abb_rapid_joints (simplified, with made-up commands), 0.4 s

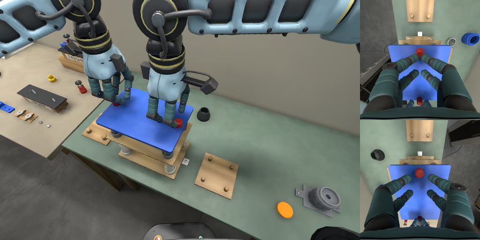R joints 118 17 -96 103 -63 87 109, 373 11 252, 0 0 -100, -91 42 0, 31, tips 18 -23 131, 19 24 131, -19 23 131, -19 -23 131. L joints 100 43 -81 106 -78 103 40, 439 147 250, 0 0 -100, 90 -43 0, 3, tips 19 9 131, 19 -10 131, -19 -10 131, -19 10 131. Torso joints 703. Base. Camera 128 -2 555, 60 -2 -80, -4 -100 0
T_ROB_R: MoveAbsJ [118.4,17.2,-96.0,102.8,-63.1,86.7,108.5], v10, fine, tool0;
T_ROB_R: g_MoveTo 30.9;
T_ROB_R: Set_thumb [18.3,-23.5,130.6];
T_ROB_R: Set_index [18.6,23.6,131.1];
T_ROB_R: Set_middle [-18.6,22.9,130.8];
T_ROB_R: Set_ring [-18.6,-23.1,130.9];
T_ROB_L: MoveAbsJ [100.3,42.8,-80.6,105.8,-78.1,103.3,39.8], v10, fine, tool0;
T_ROB_L: g_MoveTo 3.2;
T_ROB_L: Set_thumb [18.5,9.4,130.8];
T_ROB_L: Set_index [18.6,-10.0,131.1];
T_ROB_L: Set_middle [-18.6,-9.7,131.1];
T_ROB_L: Set_ring [-18.6,9.7,131.2];
Set_torso [703.2];
Set_base [0.0,0.0,0.0];

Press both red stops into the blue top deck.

T_ROB_R: MoveAbsJ [118.4,17.5,-96.0,102.7,-63.1,86.8,108.2], v10, fine, tool0;
T_ROB_R: g_MoveTo 16.8;
T_ROB_R: Set_thumb [18.3,-16.9,130.6];
T_ROB_R: Set_index [18.6,15.2,131.1];
T_ROB_R: Set_middle [-18.6,16.2,130.8];
T_ROB_R: Set_ring [-18.6,-14.7,130.9];
T_ROB_L: g_MoveTo 2.9;
T_ROB_L: Set_thumb [18.5,9.9,131.2];
T_ROB_L: Set_index [18.6,-9.6,131.0];
T_ROB_L: Set_middle [-18.6,-9.7,131.4];
T_ROB_L: Set_ring [-18.6,9.7,131.4];
Set_base [0.0,-0.2,0.0];
